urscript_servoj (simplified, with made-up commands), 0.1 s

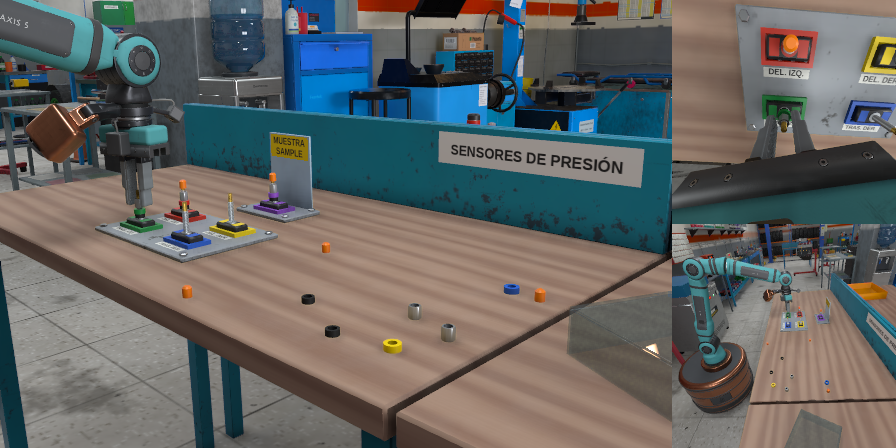R joints -26 9 98 0 73 168, 664 299 58, 0 0 -100, 62 -78 0, 21. Camera 543 -873 296, 36 90 -25, 92 -38 -2
servoj([-0.4599, 0.1486, 1.7171, 0.0027, 1.2762, 2.9297])
rq_move(206)

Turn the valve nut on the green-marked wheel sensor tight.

servoj([-0.4615, 0.1466, 1.7177, -0.0016, 1.2758, 2.9153])
rq_move(192)
